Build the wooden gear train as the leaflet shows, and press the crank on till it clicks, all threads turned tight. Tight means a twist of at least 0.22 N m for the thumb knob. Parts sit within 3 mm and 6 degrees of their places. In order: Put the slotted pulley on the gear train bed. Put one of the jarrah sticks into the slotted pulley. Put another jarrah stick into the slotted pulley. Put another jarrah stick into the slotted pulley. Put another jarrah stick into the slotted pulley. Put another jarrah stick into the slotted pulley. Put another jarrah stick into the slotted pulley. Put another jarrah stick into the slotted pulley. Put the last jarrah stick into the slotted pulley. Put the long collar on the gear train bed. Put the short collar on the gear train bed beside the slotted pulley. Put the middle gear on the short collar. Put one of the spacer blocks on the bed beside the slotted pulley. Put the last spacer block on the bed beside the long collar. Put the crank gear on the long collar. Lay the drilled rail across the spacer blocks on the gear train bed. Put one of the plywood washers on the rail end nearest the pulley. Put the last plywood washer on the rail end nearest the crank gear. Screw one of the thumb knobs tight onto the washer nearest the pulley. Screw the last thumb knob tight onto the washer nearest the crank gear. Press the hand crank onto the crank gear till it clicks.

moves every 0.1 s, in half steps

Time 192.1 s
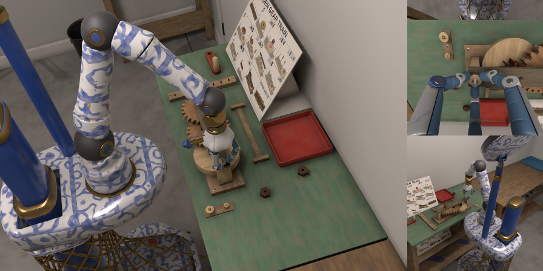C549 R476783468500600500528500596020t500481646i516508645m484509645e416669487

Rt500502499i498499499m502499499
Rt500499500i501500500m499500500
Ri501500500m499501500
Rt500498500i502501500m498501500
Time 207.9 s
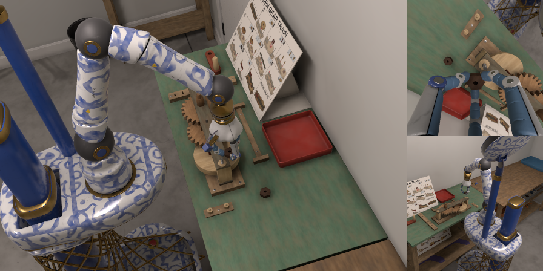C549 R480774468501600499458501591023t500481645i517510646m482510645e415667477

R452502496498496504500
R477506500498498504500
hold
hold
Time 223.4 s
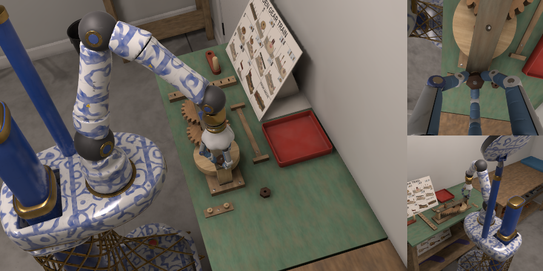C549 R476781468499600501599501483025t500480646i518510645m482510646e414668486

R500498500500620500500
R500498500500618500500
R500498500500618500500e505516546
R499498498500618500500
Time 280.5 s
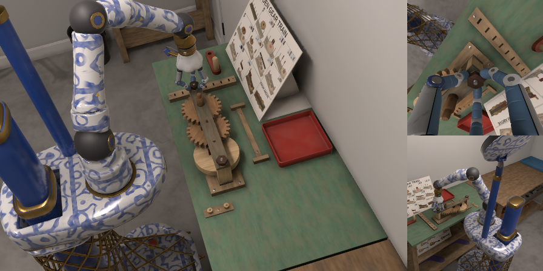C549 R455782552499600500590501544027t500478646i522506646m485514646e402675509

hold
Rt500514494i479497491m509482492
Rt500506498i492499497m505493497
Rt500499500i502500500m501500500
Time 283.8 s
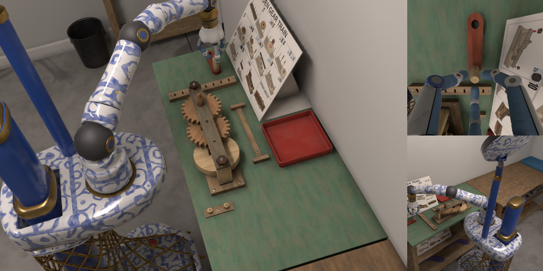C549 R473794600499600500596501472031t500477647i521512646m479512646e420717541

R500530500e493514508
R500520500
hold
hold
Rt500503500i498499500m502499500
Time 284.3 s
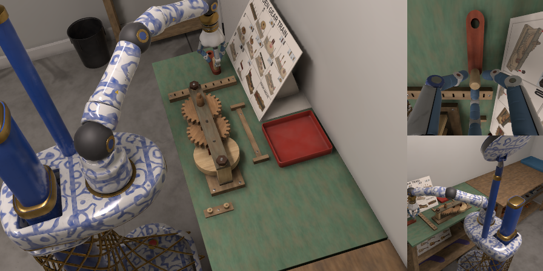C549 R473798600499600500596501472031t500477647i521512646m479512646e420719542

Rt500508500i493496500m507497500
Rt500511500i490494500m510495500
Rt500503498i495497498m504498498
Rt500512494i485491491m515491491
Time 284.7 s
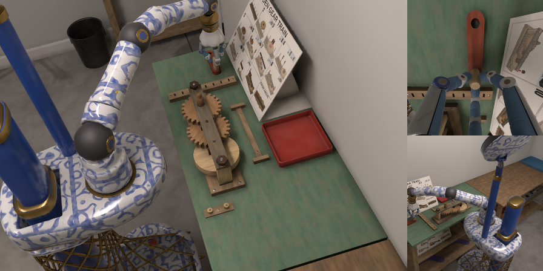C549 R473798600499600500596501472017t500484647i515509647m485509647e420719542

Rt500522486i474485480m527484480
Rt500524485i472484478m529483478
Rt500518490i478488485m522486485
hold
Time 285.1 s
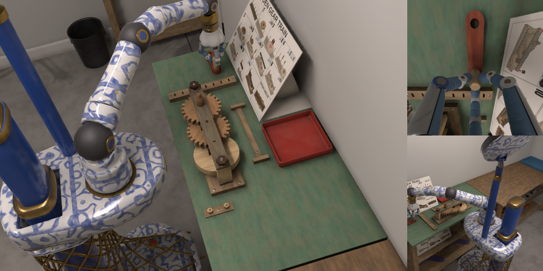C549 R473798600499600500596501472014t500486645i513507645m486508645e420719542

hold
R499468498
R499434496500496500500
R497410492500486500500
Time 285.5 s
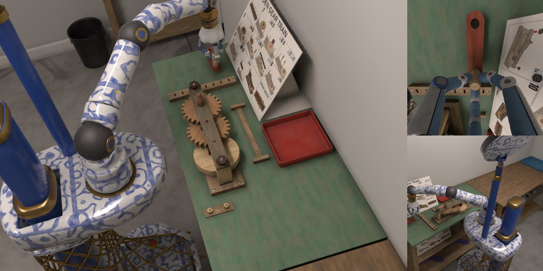C549 R473792600499600500596501473014t500485645i513507645m486508645e419716541

R495408486500476500500
R494422485500468500500t500520489i475486483m525484482
R493440480500462500500t500523486i472485479m528483478
R493458480498462501500t500525484i470483476m531481475
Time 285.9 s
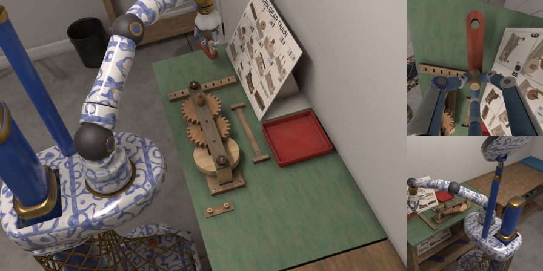C549 R472775597500600501600500494014t500485645i513507645m486508645e418707537

R493466480497462500500
R492474479499460498500
R489478478500456500500
R488478471498442501500
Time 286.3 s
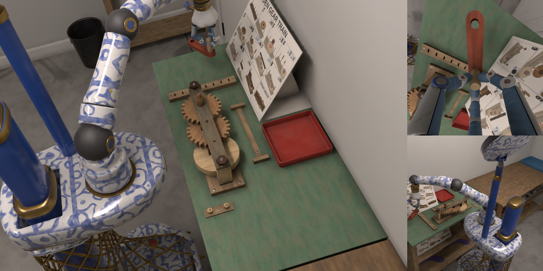C549 R470770593500600500597500524014t500486645i513507645m486508645e416700533

R486478465498428501500
R483480460500420500500e482456469
R482482459500418500500
R483482458497418500500
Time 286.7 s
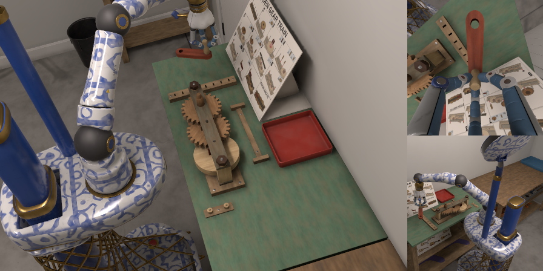C549 R467766585500600500570500572014t500486645i513507645m486508645e412690526

R483482458497418500500
R482484459498416501500
R483484460498416501500
R484484459498418501500
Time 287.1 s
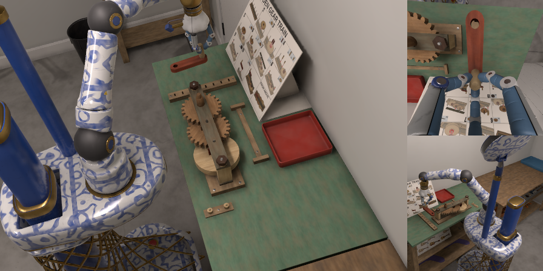C549 R463763576500600500516500599014t500486645i513507645m486508645e411682517

R482482459498418501500
R482482459496418501500
R483484460497416500500
R484484459498416501500e490476463
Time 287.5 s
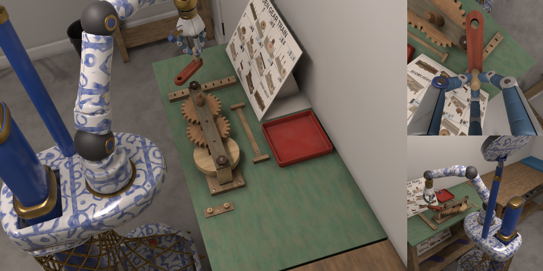C549 R459759568501600499457501590014t500486645i513507645m487508645e409675507

R483482458498418501500
R482484459497418502500
R483486460496420501500
R488496467497434500500
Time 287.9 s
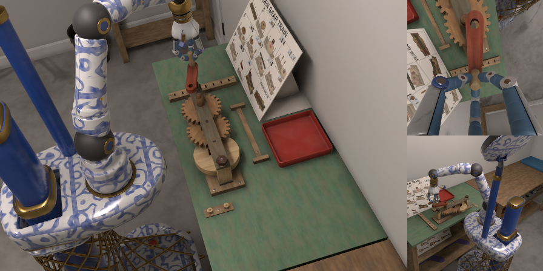C549 R456757560500600499418501557014t500486645i513507645m487508645e407671499

R489506476498450501500
R495508486498474501500
Ri470484476m530480475
hold
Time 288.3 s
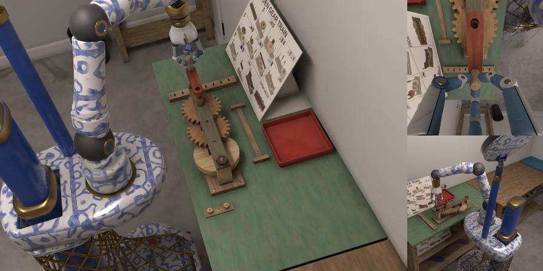C549 R454757556501600499405501530014t500486645i513507645m486508645e406669496

R500500500500500500500
R500500500
R500500500
R498506501
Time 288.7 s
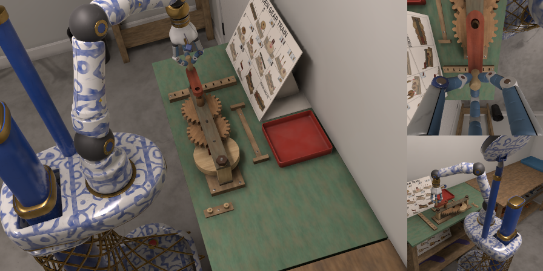C549 R454757556501600499405501530014t500486645i513507645m486508645e407669496

R498514501499500498500
R498518501
R500518500
R500516500
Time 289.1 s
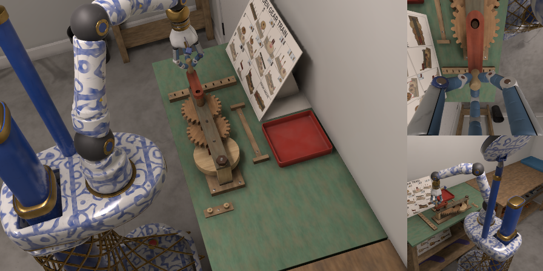C549 R454761556501600498405502530014t500486645i513507645m486508645e407670497

R500514500
R500508500
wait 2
Rt500520489i476488484m524484483
Rt500507497i491495496m509494496
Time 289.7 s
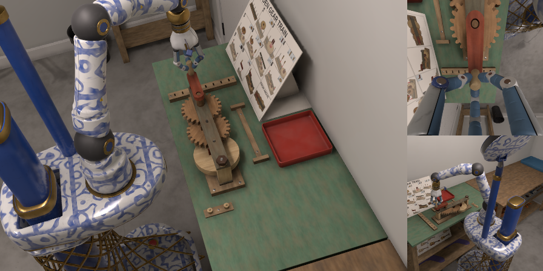C549 R454763556501600498405502530014t500486645i513507645m486508645e407670498

Rt500499500i501500500m500500501
Rt500499500m499500500
Rt500499499i501501499m499501499
Rt500499499i501501499m499501499
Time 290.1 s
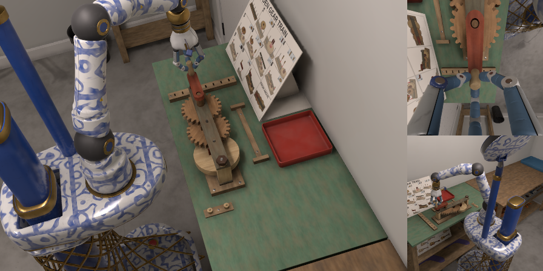C549 R454763556501600498405502530019t500483646i515508645m484509646e407670498

Rt500498499i502501499m498501499
Rt500498500
Rt500499500i501501500
hold
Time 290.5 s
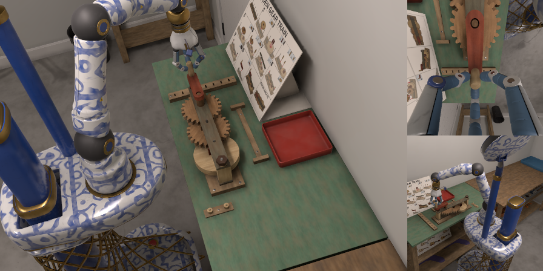C549 R454763556501600498405502530023t500481645i517509644m482510645e407670498

hold
R500474500
R502450499500502500500t500496501i504502501m497502501
R501450494500514500500t500489501i510506501m491505501
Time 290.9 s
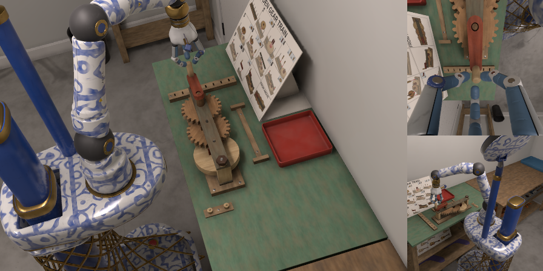C549 R454756556501600498405502531027t500479645i518510645m481511645e407670496

R501468492500528500500t500488501i511506501m491506501
R503488488499550498500t500491501i508505501m493504501
R504502482499568498500
R504508479499576498500
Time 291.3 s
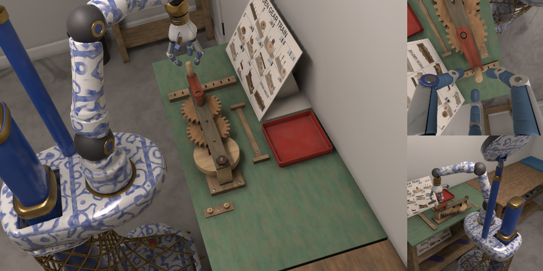C549 R455754554502600497420503560047t500468646i528516646m473516646e405669494

R506510478500578497500t500499500m499501500
R507510480500580497500
R506510481500580497500
R504508479500580497500e490498503
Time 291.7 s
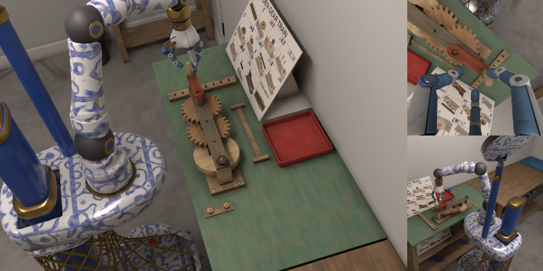C549 R456756549502600496466504594049t500467647i528516646m472516647e404668493

R506508478500580497500
R504508479500580497500
R506510478499580496500
R506510478499580496500
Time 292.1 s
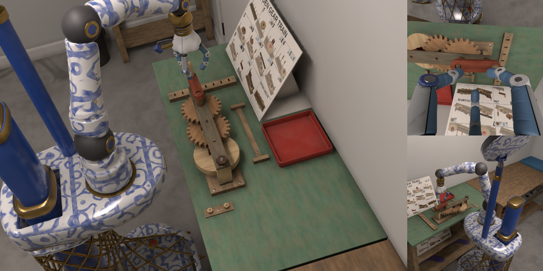C549 R457758545502600495523504597049t500467647i528516646m472517647e403668493

R504510479499580496500
R504510479499580496500
R504510479499580496500
R507508480499580496500
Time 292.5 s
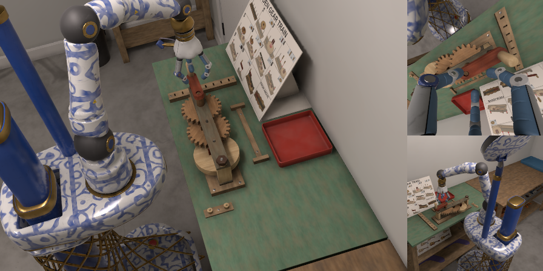C549 R458761540502600493578503562049t500467647i528516646m472517647e402667493

R506508478501580494500
R504510479501580494500
R504508479501580494500
R504510479501580494500
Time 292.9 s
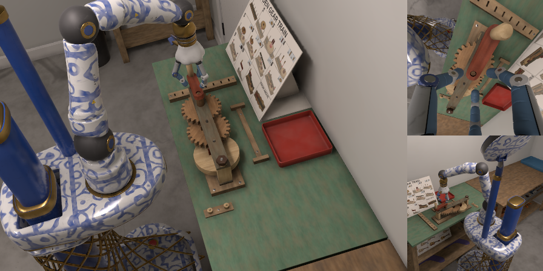C549 R459763535501600493600499509049t500467647i528516646m472517647e402667492

R504512479500576493500e493502508
R504526485499558496500
R503538490499536498500
R504530495499516498500
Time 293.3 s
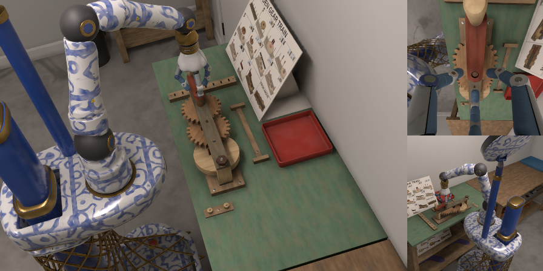C549 R460769533501600491596497472049t500467647i528516646m472517647e401668495

hold
hold
hold
R498508501
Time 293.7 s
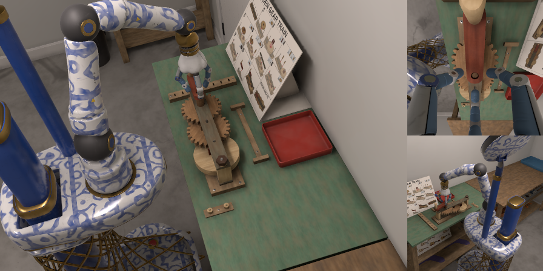C549 R460769532501600491596496472049t500467647i528516646m472517647e401668496

R498516504500498497500
R498520504
R498520501
hold
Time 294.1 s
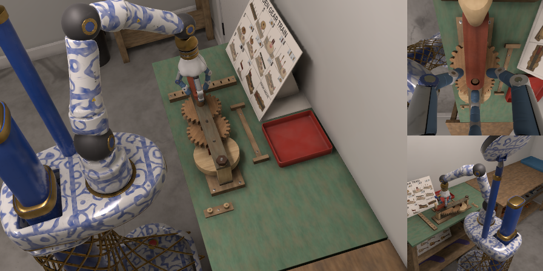C549 R460773533503600491596495473049t500467647i528516646m472517647e401669497

hold
R500500500
Rt500505500i496498500m505497500
Rt500511500i491495500m509494500
Rt500512500i490494500m510494500
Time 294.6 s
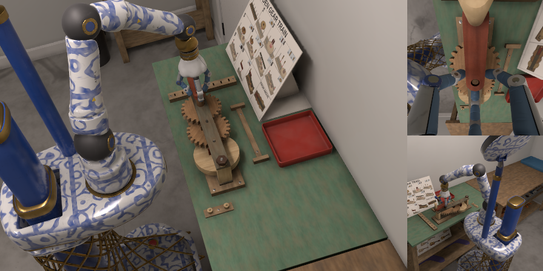C549 R460774533503600491596495473038t500474647i524514647m476514647e402669498

Rt500502500i499499500m501499500
Rt500509495i487492493m514492493
Rt500520489i474484484m527485483
Rt500528484i467480476m534480475
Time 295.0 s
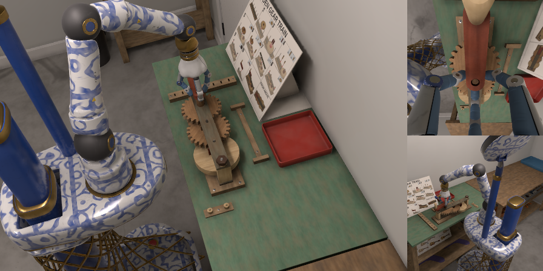C549 R460774533503600491596495473033t500475646i521514645m479512646e402669498

Ri469480478m533481477
Rt500525486m532482478
Ri472478479
Ri472477479m531483479
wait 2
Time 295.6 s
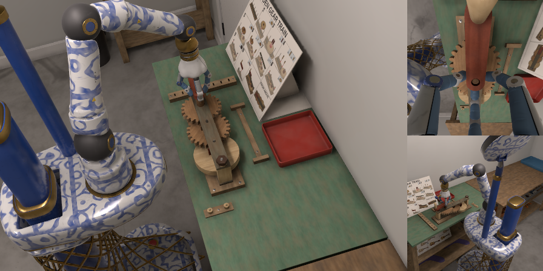C549 R460774532503600491596495473032t500476645i520515645m480511645e402669498

R501498502506500501500
R502498499508498501500
R500498497511498502500i473476479m531484479
R500500497512498503500
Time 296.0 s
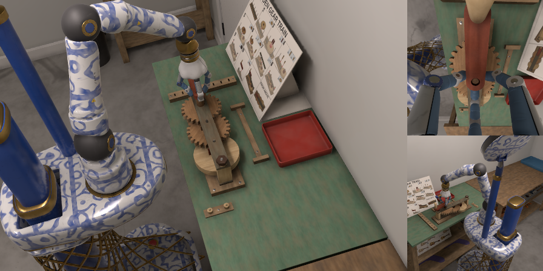C549 R460774532502600495596497473031t500476645i520514645m480511645e402668495

R502502496510498503500
R502504496508498501500
R500508497t500526486m528485481
R499510498
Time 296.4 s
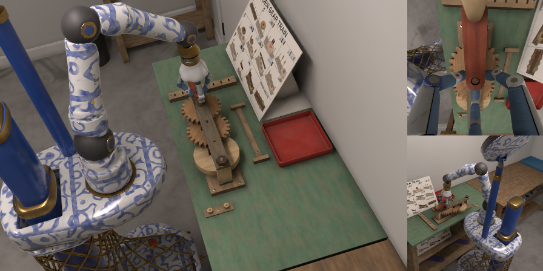C549 R460774532501600502597500474031t500476645i522513645m482511644e402668493

R500514500
R500518500
Ri470477478m526485483
Rt500525487i468481479m527483482
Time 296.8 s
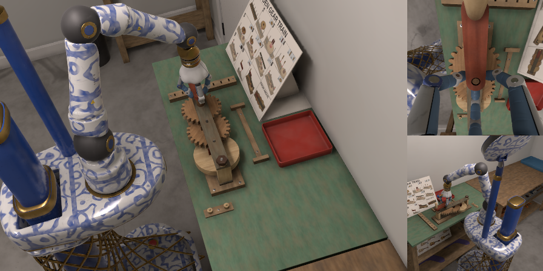C549 R460775531501600502597500474030t500476644i522513645m483511643e403668493

R500512503498500501500
hold
hold
R500504503i471478479m527484482
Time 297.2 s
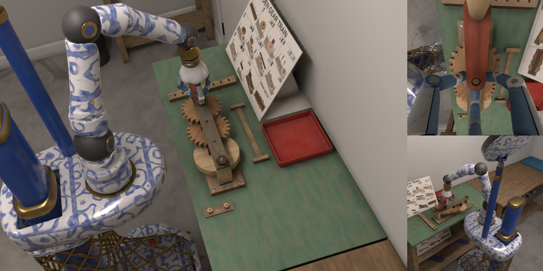C549 R460776531500600502597500474029t500477644i520516645m483510643e403668494

R500498503
R500492503
R500486503
Ri472477479m527485482
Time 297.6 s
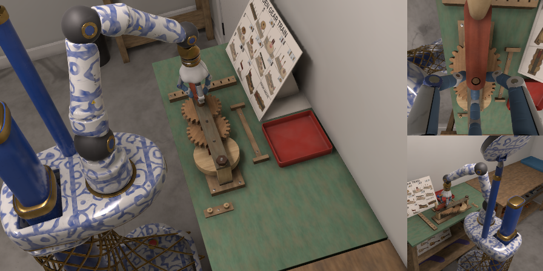C549 R460775531500600502597500474029t500477644i519516645m483510643e403668493

hold
hold
R501498502506500501500t500522489i475477482m525487484
R502500499508500501500t500518492i481480487m520490489
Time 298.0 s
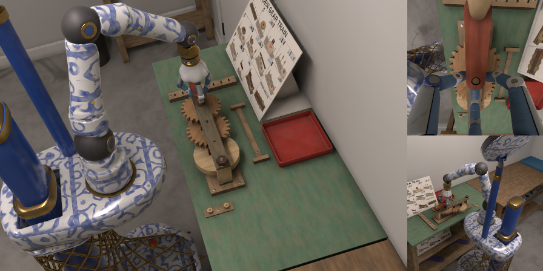C549 R460774531500600503597501474029t500476644i519515645m483510643e403667492

R502504496510502503500t500515494i484482490m516492492
R501506494510502503500t500513495i486484491m513494494
R502506496t500512495i487486492m510495495
Rt500511496i488487493m508496497
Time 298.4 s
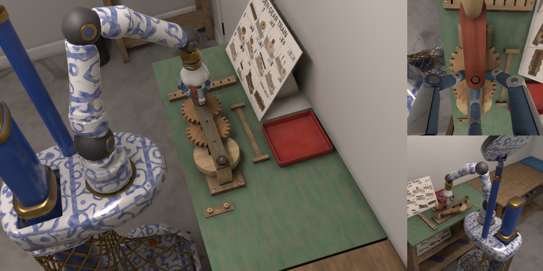C549 R460775531499600509596504474030t500475645i522513646m485510643e403667491

Rt500507498i494491496m501499500
Rt500506498
Rt500509497i492490496m503498500
R500502500502504499500t500507497i494491497m501499500
R500502500502508499500i495492497
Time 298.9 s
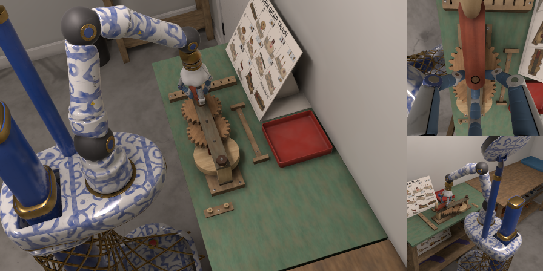C549 R460775531499600509596503472031t500474646i523513646m484510644e403667491

R499500498500510500500t500508497i493491496m502498499
R498500501500508500500t500509497i491491495m503497498
R498500501500506500500t500507497i492492496m502498499
Rt500506498i494493497m500499500
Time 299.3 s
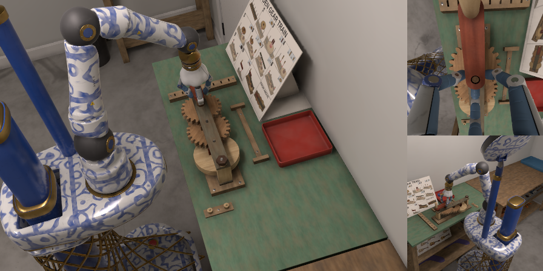C549 R460775531499600509594504467031t500474645i523513646m484510644e403667490

hold
hold
R500500500500504500500
R500500500500506500500
hold
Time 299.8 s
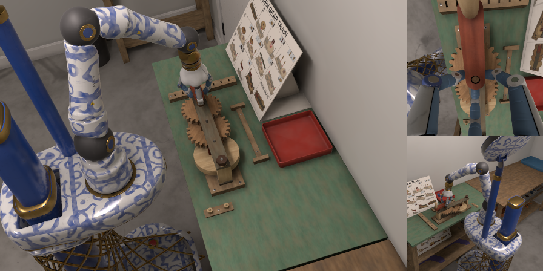C549 R460775531500600509593504465032t500474646i523513646m483510644e403667490

hold
Rt500505499i496495498
Rt500502500i498498500
Rt500499500i501500500m499500500
Rt500499500i501500500m499501500
Rt500498499i501501499m498501500
Rt500498500i502501500m497502500
Rt500495500i504502500m493504501
